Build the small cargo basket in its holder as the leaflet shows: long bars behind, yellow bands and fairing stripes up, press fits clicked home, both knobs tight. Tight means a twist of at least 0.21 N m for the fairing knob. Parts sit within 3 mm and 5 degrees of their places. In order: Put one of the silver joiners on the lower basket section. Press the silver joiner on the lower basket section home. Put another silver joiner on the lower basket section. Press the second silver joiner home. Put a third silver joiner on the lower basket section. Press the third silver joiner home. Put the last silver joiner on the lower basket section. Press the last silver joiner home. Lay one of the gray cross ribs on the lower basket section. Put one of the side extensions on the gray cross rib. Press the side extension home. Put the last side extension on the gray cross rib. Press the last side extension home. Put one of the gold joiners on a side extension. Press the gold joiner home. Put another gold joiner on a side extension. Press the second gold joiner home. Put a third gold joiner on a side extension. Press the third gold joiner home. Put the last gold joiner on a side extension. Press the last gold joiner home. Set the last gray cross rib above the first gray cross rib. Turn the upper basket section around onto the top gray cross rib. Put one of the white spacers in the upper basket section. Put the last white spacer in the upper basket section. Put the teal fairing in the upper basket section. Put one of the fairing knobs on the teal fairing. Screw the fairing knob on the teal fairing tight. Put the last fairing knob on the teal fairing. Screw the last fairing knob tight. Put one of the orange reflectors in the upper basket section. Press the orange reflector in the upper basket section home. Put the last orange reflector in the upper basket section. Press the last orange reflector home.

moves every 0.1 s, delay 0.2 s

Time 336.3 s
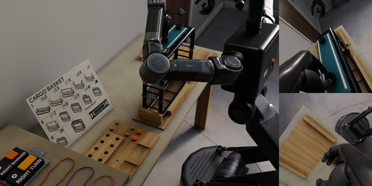C537 R592699717430561537554579471041t515519624i524575625m506575625r490540566l479539560e680676713 L535691610499600500446500416000t515465625i516444625m506456575r490459566l479461560e516679526

L501498499500538500500i499492503
L501494498499508500500t499498500i498491503
L502494498500473500500
L501496497500449500500i500499500
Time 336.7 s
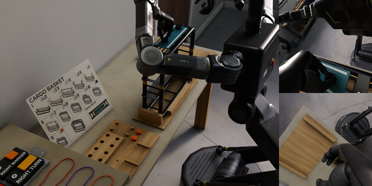C537 R592699717430562537554579471041t515519624i524575625m506575625r490540566l479539560e680675713 L535691611500600500406500466002t516466625i516441626m506456575r490459566l479461560e515680539

L500498497501437500500i501504499e511492448
L500499498501435500500i501505499
L500499499501437500500
L500499500501439500500t500501500
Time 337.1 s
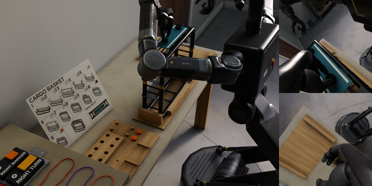C537 R592699717430561537554579471041t515519624i524575625m506575625r490540566l479539560e680675713 L535689610500600499448499415001t515464625i516439626m506456575r490459566l479461560e518677522

L500498500501440501500e511475489
L501499500501439501500
L501499500501439501500
L500499500501439500500e510458527
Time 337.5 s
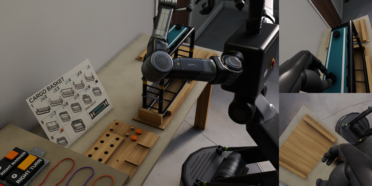C537 R592699717430561537554579471041t515519624i524575625m506575625r490540566l479539560e680675713 L535689610500600499528499404001t515465625i516442626m506456575r490459566l479461560e522668517

L500498500500437500500e514451537
L500499500500435500500e521446544
L501499500499434501500e534437546
L500499499499435501500e544438545
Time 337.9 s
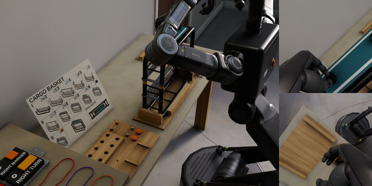C537 R592699717430561537554579471041t515519624i524575625m506575625r490540566l479539560e680675713 L535690610501600501590499457001t515465625i516442626m506456575r490459566l479461560e527651530

L500502498499450501500e537455535
L500508499500476501500
L499509498500494500500
hold
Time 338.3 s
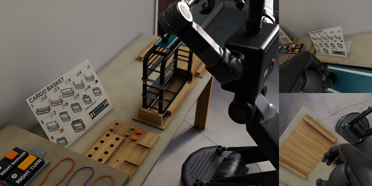C537 R593699717430561537554579471041t515519624i524575625m506575625r490540566l479539560e680675713 L536690611500600500595500531001t515465625i516442626m506456575r490459566l479461560e540633542

hold
Li499497500
Lt500499499
L500505499499508499500i499496501
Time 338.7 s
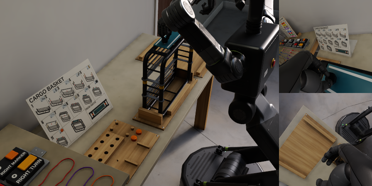C537 R592699717430561537554579471041t515519624i524575625m506575625r490540566l479539560e680675713 L535691610499600501594501533000t515466625i516444625m506456575r490459566l479461560e540633543

L500505499499530498500i499496501
L500505499499553498500t500497500i499497501e482524456
L500506499500565498500t501493498i501503499m500500498r500500498l500500499e478536445
L500506499500566499500t501490497i501507498m500500497r500500497l500500497e478544446
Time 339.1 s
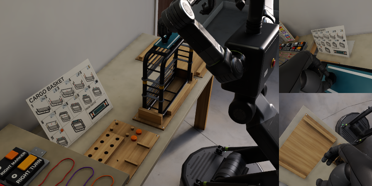C537 R593699717430561537554579471041t515519624i524575625m506575625r490540566l479539560e680675713 L535691610499600500600501509001t515465624i516442625m506456575r490459566l479461560e536638534

L500506499500564500500t501493498i501505499m500500497e481548452
L500506500499562500500t501495498i501506498m500500497r500500497l500500497e484547461
L502505499499561500500t499507502i499497501m500500502r500500502l500500502e486545472
L502505499499559500500i499496502m500500502r500500502l500500502e480551488
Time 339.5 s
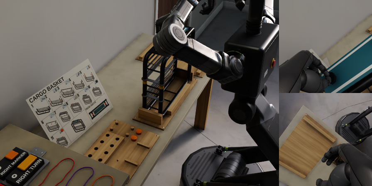C537 R592698717430561537554579471041t515519624i524575625m506575625r490540566l479539560e680675713 L535691610500600501579501438000t516458622i516445624m506456572r490460564l479461557e531650519

L501505498500559499500i499495502e476555502
L500505499500561499500t500504501i499495502m500500501r500500501l500500501e477547516
L500506499499563499500t500504501i499494502r500500501e482531523
L501506499499566500500i499494502e484520533
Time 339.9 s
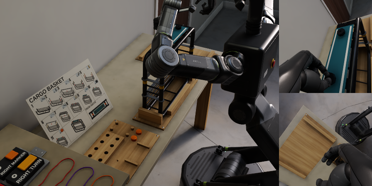C537 R592699717430561537554579471041t515519624i524575625m506575625r490540566l479539560e680675713 L535691610499600500511500401000t515462623i516445625m506456573r490460565l479461559e523668514

L501506499500567500500t500504501i499493502e485514544
L501506499500567500500t500500501i499492502e487511552
L501502499500555500500t500499500e491507548
L501497499499531500500i499490502
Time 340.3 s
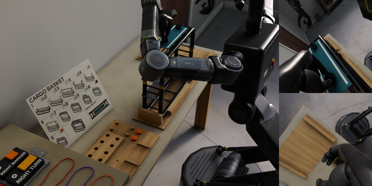C537 R592699717430561537554579471041t515519624i524575625m506575625r490540566l479539560e680675713 L535691610499600501425500434001t515466625i516445625m506456574r490460566l478461559e516677531

L501494498500497500500t500498499i498490502
L501495497500465500500i499492502e505494469
L500497496500444500500i500502500e510491451
L500499497501435500500i501505499e514489448
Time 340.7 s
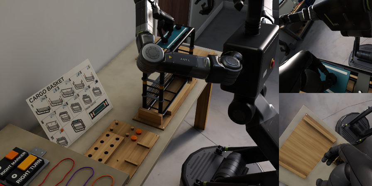C537 R592699717430561537554579471041t515519624i524575625m506575625r490540566l479539560e680676713 L535690611500600500410500456004t515465624i515436627m506456574r490460566l478461559e516677534

L500499499501435500500i501506498
L500499500501438501500i500503499
L500499500501439501500
L500499500501440501500e512474492
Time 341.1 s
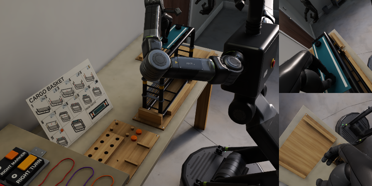C537 R592698717430561537554579471041t515519624i524575625m506575625r490540566l479539560e680675713 L535690610500600499473499404001t515465624i516441625m506456574r490460566l478461559e521672517

L500498500501439500500
L501499500501439500500
L501499500501437500500e511457532
L500499500500436501500e517450541
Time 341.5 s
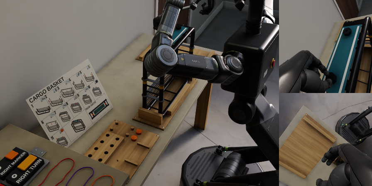C537 R592699717430561537554579471041t515519624i524575625m506575625r490540566l479539560e680675713 L535690610500600499552499415001t515465624i516441626m506456574r490460566l478461559e525661518

L499498500500435501500e522449548
L500499500499434500500e530448551
L501500499499439500500e536451547
L500505499499459501500
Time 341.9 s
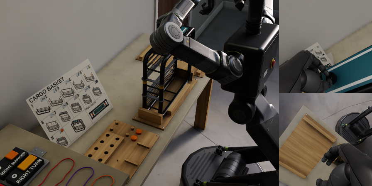C537 R592699717430561537554579471041t515519624i524575625m506575625r490540566l479539560e680675713 L535690610500600501599500485001t515465624i516441626m506456574r490460566l478461559e533641534

L500509499500486501500
L499509498500521499500e492509484
L499506497500548499500e484522460
L500506498499564499500e475538448
